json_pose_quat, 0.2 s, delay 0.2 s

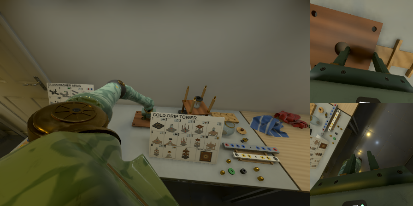R 335 -395 502, 38 0 -92, 0 -100 0, 34. L 419 554 28, 12 13 -98, 72 -69 0, 66. Base. Head 51 40. Camera 85 66 703, 48 59 -65, 78 -63 0
{"right": {"position": [0.335, -0.395, 0.502], "rotation": [0.000, 0.981, -0.002, 0.195], "gripper": 0.034}, "left": {"position": [0.419, 0.554, 0.028], "rotation": [0.036, -0.917, -0.389, -0.079], "gripper": 0.066}, "base": [0.000, 0.000, 0.000], "head": [0.893, 0.703]}

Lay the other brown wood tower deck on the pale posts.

{"left": {"position": [0.419, 0.553, 0.044], "rotation": [0.035, -0.917, -0.389, -0.080], "gripper": 0.056}}
